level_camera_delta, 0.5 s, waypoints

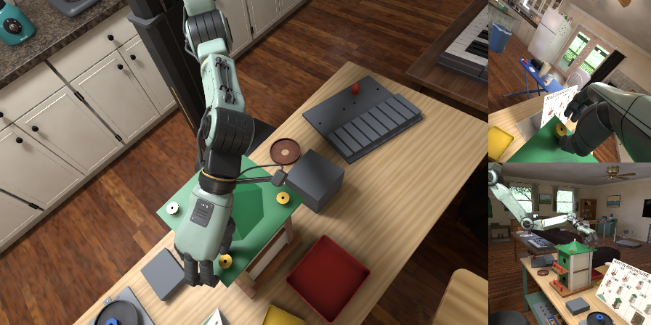R -155 567 121, -11 97 -23, -44 -26 -86, 38, tips 16 26 149, 30 84 150, 8 83 150, -13 48 79. Base. Camera 915, -15 85 51, 98 18 0

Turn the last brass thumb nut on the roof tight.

R512500470500500500499t507502500i500501500m500500500r500500500 B500500501
